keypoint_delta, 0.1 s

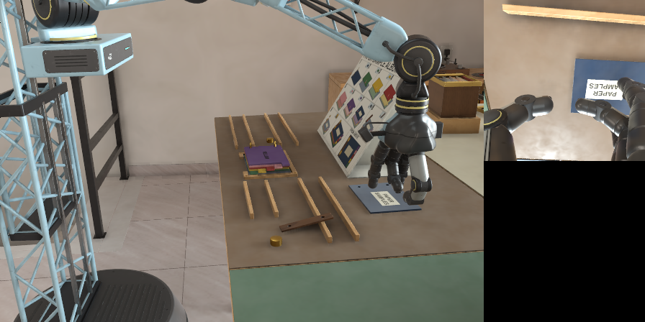R 318 401 880, 0 100 0, -10 0 100, 31, tips 0 -28 158, 30 90 178, 0 26 161, -30 90 179. Camera 448, -1 34 94, 100 3 0

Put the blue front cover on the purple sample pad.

R499496501500500495501500504t500499500i500513493m500502500r500516491
